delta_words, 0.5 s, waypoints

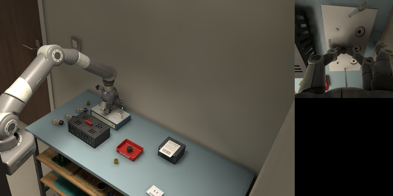R -134 1194 1508, 4 100 4, 59 -5 80, 12, tips 0 -19 175, 30 95 177, 0 16 177, -30 94 176. Base. Camera 1272, 5 58 81, 100 -9 0

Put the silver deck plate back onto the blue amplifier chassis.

R left 1 down 4 tipaway 0 open 4t500497500i500500500m500502500r500500500 B500500500
